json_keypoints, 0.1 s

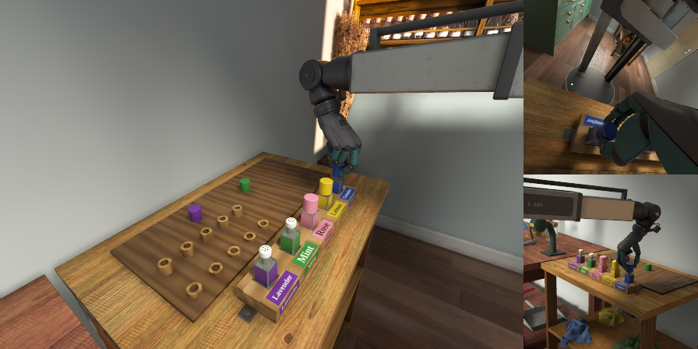R 623 -144 100, 12 -7 -99, -90 42 -14, 23, tips 15 28 122, 24 66 123, 6 66 122, -8 28 64, -17 31 56. Camera 498 428 367, 47 -75 -46, -85 -52 -2
{"arm": {"points": [608.9, -135.7, 218.7, 642.1, -153.4, 102.8, 603.7, -135.3, 96.9], "thumb": [15.2, 28.3, 121.8], "index": [24.1, 66.4, 122.7], "middle": [6.3, 65.9, 122.3], "ring": [-7.8, 28.3, 64.5], "little": [-16.7, 31.0, 56.5]}}

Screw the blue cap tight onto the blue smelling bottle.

{"arm": {"points": [608.8, -134.5, 217.8, 634.5, -150.7, 100.9, 610.2, -137.5, 97.0], "thumb": [16.6, 39.3, 118.8], "index": [23.2, 60.7, 121.6], "middle": [6.1, 60.8, 120.6], "ring": [-8.0, 28.4, 63.6], "little": [-16.1, 31.0, 57.8]}}
